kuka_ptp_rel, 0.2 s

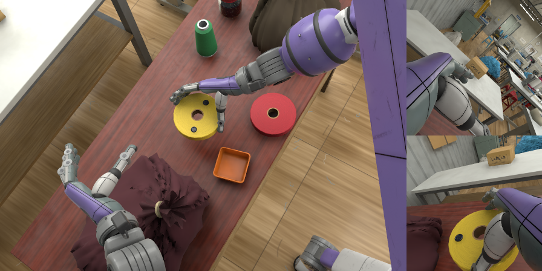R joints 68 54 -95 77 -141 -18 -95, 494 -189 101, 5 77 -64, 100 -2 5, 96, tips -2 -6 121, 21 130 107, 3 123 118, -18 120 113. L joints 35 26 -33 117 1 -40 113, 541 19 325, 46 -85 -25, -87 -49 8, 96, tips 15 12 123, 21 -106 124, 4 -106 125, -13 -107 122. Torso joints 459. Camera 214 64 941, 28 -25 -93, -84 -54 -11

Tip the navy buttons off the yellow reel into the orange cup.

R: PTP_REL {A1 2.77, A2 1.23, A3 -6.35, A4 1.96, A5 -2.72, A6 -4.00, A7 -1.27}
L: PTP_REL {A1 0.05, A2 0.02, A3 0.01, A4 0.05, A5 0.03, A6 -0.06, A7 0.00}
